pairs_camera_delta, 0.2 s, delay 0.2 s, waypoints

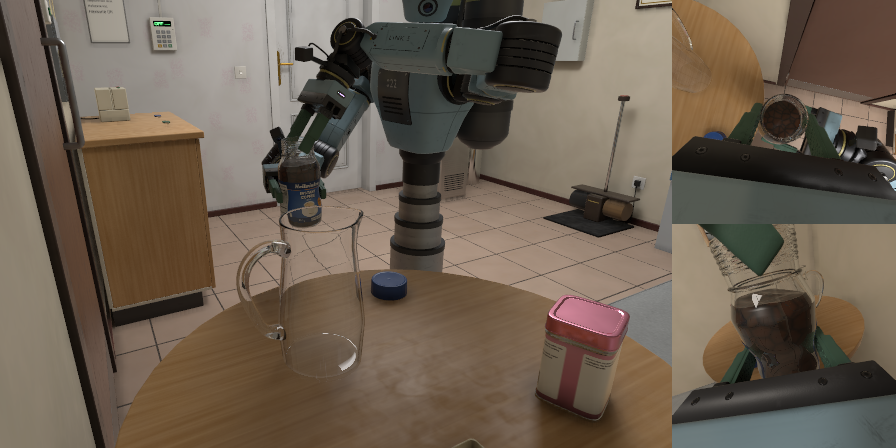R -67 -57 879, 28 43 -86, -96 11 -26, 73. L -70 -150 852, -50 87 3, -46 -29 84, 59. Camera 402, -1 -94 -34

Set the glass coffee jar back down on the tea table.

R: position x=+0 y=-1 z=-1 rotation rx=-0.1 ry=+0.2 rz=+0.1 grip=+37 | L: position x=+0 y=+0 z=+0 rotation rx=+0.1 ry=-0.1 rz=-0.1 grip=-12
